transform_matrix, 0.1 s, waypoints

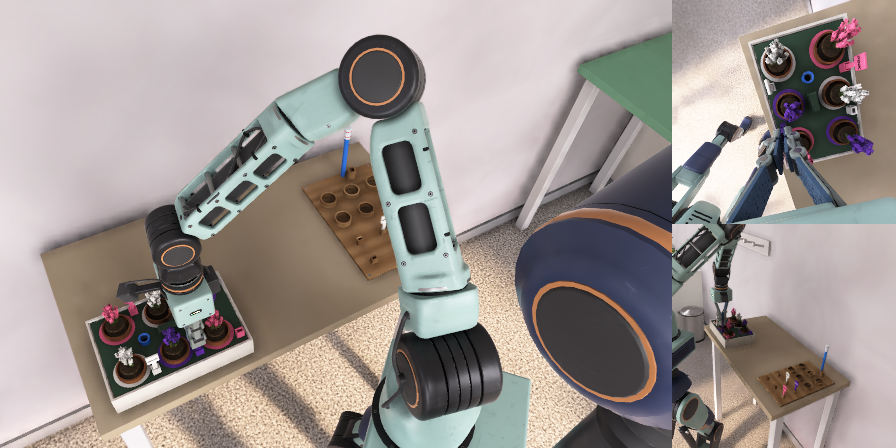R 426 -57 112, 1 0 -100, 72 -70 1, 3. Base. Camera 117 355 1018, 13 -63 -77, -96 -28 7
matrix: 0.696 0.718 0.009 0.426 0.718 -0.696 -0.003 -0.057 0.004 0.009 -1.000 0.112; gripper: 0.003
base: 0.000 0.000 0.000

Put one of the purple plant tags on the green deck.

matrix: 0.696 0.718 0.003 0.426 0.718 -0.696 0.001 -0.057 0.002 0.002 -1.000 0.110; gripper: 0.014
